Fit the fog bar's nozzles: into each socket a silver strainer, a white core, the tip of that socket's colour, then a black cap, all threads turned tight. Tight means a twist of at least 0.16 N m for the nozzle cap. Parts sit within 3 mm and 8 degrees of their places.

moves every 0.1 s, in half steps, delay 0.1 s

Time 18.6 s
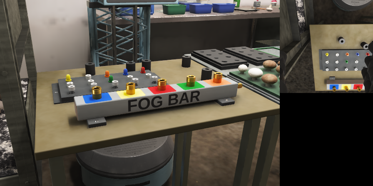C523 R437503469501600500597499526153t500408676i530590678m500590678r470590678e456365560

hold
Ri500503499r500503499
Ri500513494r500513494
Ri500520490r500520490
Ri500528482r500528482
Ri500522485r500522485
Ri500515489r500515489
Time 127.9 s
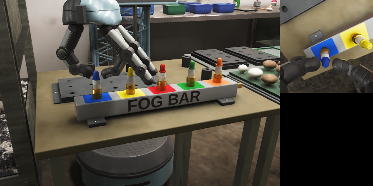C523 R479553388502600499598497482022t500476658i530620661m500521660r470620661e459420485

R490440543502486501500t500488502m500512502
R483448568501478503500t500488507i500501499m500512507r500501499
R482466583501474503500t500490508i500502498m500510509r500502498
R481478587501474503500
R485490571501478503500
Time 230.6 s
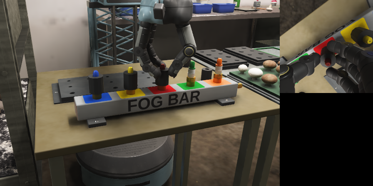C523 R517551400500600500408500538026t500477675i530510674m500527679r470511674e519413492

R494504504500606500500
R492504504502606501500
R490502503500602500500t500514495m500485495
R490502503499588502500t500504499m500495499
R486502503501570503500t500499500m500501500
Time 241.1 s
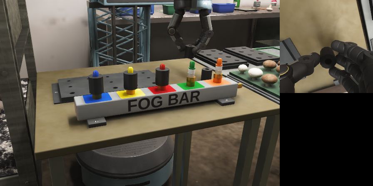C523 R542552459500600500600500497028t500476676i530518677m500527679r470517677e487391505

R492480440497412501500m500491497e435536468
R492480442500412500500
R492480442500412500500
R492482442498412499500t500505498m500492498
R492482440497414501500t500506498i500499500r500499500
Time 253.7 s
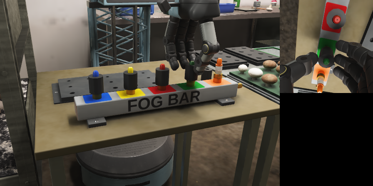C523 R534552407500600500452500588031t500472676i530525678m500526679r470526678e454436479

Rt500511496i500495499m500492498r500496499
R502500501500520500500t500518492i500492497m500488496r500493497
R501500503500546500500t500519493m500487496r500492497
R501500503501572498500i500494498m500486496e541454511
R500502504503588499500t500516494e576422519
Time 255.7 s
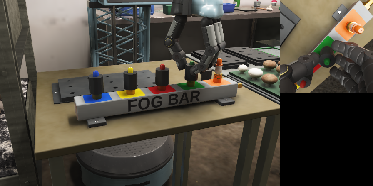C523 R535551407500600500579500439027t500476676i530518676m500526679r470518676e493410489

R501502496500608500500t500510497
R501502496500610500500t500508497i500501500m500489497r500501500
R500502496500610500500
R499502497500610500500i500502500m500490497
R497502497499610502500i500501500
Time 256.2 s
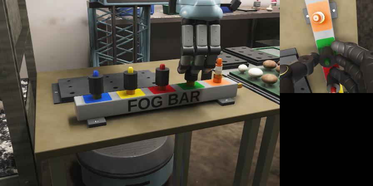C523 R535551407500600501499501400027t500475676i530517676m500526679r470518676e506408492

R499502497499610502500t500511497i500499500m500489497r500499500
R497502497499610502500t500513496m500488497
R497502497499610502500i500498500r500498500
R496504499499610502500e545506512
R496504499499610502500t500512497
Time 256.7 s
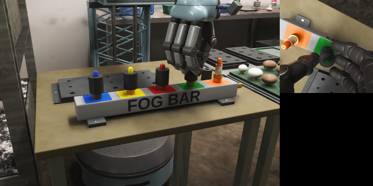C523 R536551407500600501418500442027t500475675i530517676m500525679r470518676e519409495

R494502498500610500500t500509497i500501500m500490497r500501500
R494504498499608502500t500508497r500502500
R494504500499606502500t500507498i500502501m500491498r500503501
R494504500499606502500m500491497
R496504500499606502500t500509497i500501500m500490497r500501500
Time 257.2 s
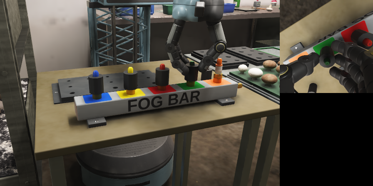C523 R536551407500600500405500531027t500475676i530517676m500525679r470519676e530411498

R496504500499606502500
R496504500499606502500
R496504500500598500500r500499500
R496504500500582500500t500511497i500499500m500489497
R496502500502558501500t500505499m500494499
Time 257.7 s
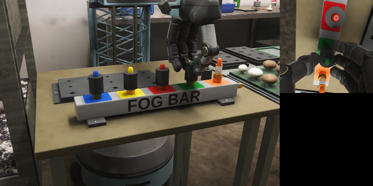C523 R536551406500600500465500593027t500475675i530518676m500526679r470519676e541415501

R496502500501530503500t500499500i500500501m500499500r500501500
Ri500501500m500501500
R497500501t500499500i500502500r500502500
Rt500499500i500502500m500501500r500502500
Rt500499500i500503500r500502500
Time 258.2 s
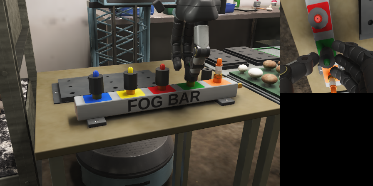C523 R536551406500600500490500599030t500474676i530519677m500527679r470520677e545417502

Rt500495500i500506500m500505499r500506500
Rt500493500i500508501r500507501
Rt500494500i500508501m500503499r500507501
R500500500500498500500t500497500m500500499r500505501
R500500500500480500500m500499500
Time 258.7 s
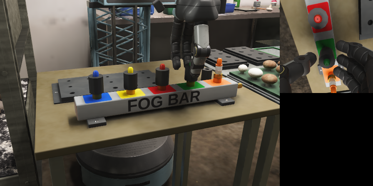C523 R536551406500600500490500599041t500468676i530527678m500531678r470527677e545417502

R499498502501454498500i500502500
R499496502501428498500
R500496500501410498500
R500498500500400500500
R500500500500398500500
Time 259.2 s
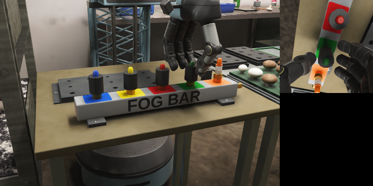C523 R536551407500600500440500580040t500467676i530530678m500530678r470529678e539414500

R499500502501396498500
R499500502501398498500
R500498500501398498500
R502498501500396500500
R500500500500394500500
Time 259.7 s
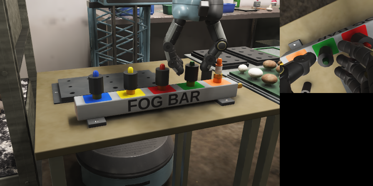C523 R535551407500600500400500503040t500467676i530530678m500530678r470529678e528410498

R500500500501394498500
R498500499501394498500e442490485
R500498500501394498500
R500498500500392500500
R500500500500392500500
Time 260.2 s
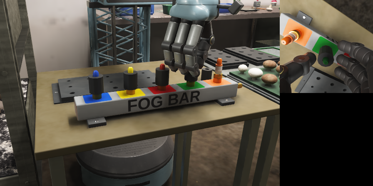C523 R535551407500600500438500421040t500467676i530530678m500530678r470529678e515408494

R499500502501394498500
R499500502501394498500
R500500500500394500500
R500500500500392500500
R500500500500392500500
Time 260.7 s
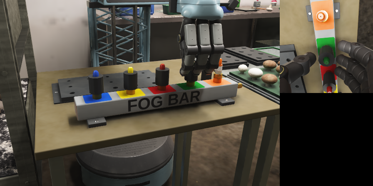C523 R535551407500600500527500404040t500467676i530530678m500530678r470529678e504408491

R498498499500394500500
R500498500500396500500
R500500500500396500500
R500500500500398500500
R499500502500398500500e447518487
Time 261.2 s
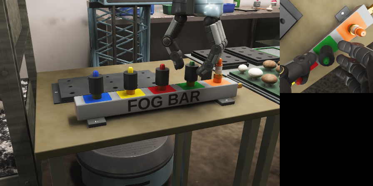C523 R535551407500600500593500464040t500467676i530530678m500530678r470529678e492410488

R500498500500398500500
R498500499500398500500
R500500500500398500500
R500500500500398500500
R500500500500398500500
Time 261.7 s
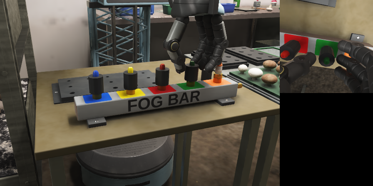C523 R534551407500600500586500551040t500467676i530530678m500530678r470529678e480415485

R500502500500400500500
R500502500500400500500
R498502499499402502500
R500502500497402501500e459528489
R500502500498402499500
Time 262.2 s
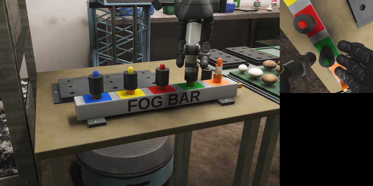C523 R534552407500600500516500599040t500467676i530530678m500530678r470529678e470421483

R499502502500412500500t500504500i500497500m500496500r500497500e454538487
R498500499500426500500t500505500i500496500m500495500r500496500
R500502500500452500500m500495500
R500500500500478500500t500505500i500496500m500495500r500496500
Rt500505500i500496500m500495500r500496500
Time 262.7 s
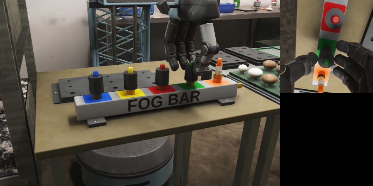C523 R534552407500600500455500589032t500471676i530526678m500526678r470526678e461428480

Rt500499500i500496500r500496500
R500500500500520500500t500505498i500499500m500497499r500499500
R502500501500544500500t500514495i500495498m500493497r500495498
R502500501500568500500t500523491i500492497m500489496r500492497
R502500501500584500500t500523491i500491497m500487496r500491497
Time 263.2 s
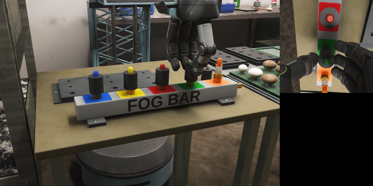C523 R534552407500600500472500596028t500474675i530521677m500525678r470521677e462427481

R501500503501594498500i500493498m500484495r500493498e529476508
R500500504501598498500t500519493
R502500505501598498500t500516494i500499500r500499500
R503500503500598500500t500514495i500501501m500484496r500501501
R505500504500600500500t500512496i500502501m500487497r500502501
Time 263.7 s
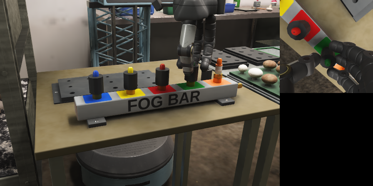C523 R534552407500600500552500586026t500477675i530513674m500527678r470513675e470421483

R504500501500600500500t500511497i500503501r500503501e539478510
R506500502500602500500t500509497i500503501
R504500500500604500500t500509497i500503501r500503501
R504502500500604500500t500508498
R505502498500604500500t500507498i500502501r500502501
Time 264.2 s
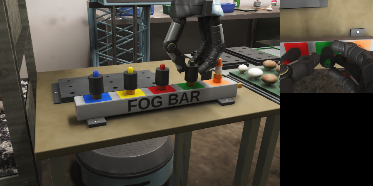C523 R534552408500600500599500514027t500476675i530517676m500526679r470516676e480415485

R503502497500604500500m500488497
R503502497500604500500m500489497
R501502496500604500500r500501500
R500502496500604500500i500501500m500490497e541490509
R500502496500604500500
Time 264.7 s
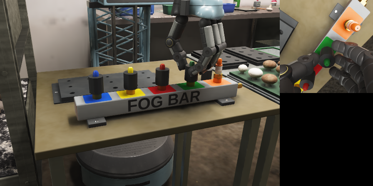C523 R535552408500600500573500431027t500475676i530518677m500525679r470518676e492411488

R500502496500606500500
R499504497500608500500t500511496i500499499m500489496r500499499
R497504497500610500500t500519493i500495498m500485495r500495498
R497502497499610502500t500522491i500493498m500483495r500493498
R497502497499610502500
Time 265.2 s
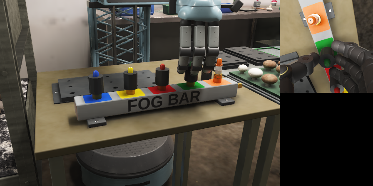C523 R535552407501600501488501401027t500476675i530517676m500525678r470516675e504409491

R495502496499608502500i500496499m500482494
R494502498500608500500m500481494e543502511
R494502498500608500500
R492502497499610502500t500520492m500480494
R492504499499610502500
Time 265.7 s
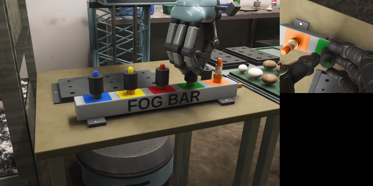C523 R536552407501600500413501451026t500477675i530512674m500526679r470511674e516409494

R494504500500610500500
R493504502502606501500
R493504502502604501500e541512509
R492504504502604501500
R494502504500606500500
